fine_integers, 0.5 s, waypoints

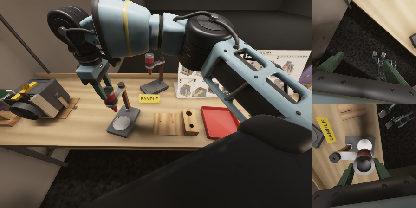R 530 32 1073, 1 -2 -100, -91 40 -2, 53. L 412 467 1143, 0 0 -100, 0 -100 0, 110. Base. Head -22 48. Camera 170 -30 1345, 61 -25 -75, -38 -92 0
52975,3173,107340,17134,-26303,329,5298,41183,46696,114263,31393,0,27,11000,0,0,0,-3926,8464

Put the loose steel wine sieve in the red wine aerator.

52973,3173,107239,17148,-26311,324,7298,41217,46684,114265,31394,-1,25,11000,-6,-3,0,-3915,8462
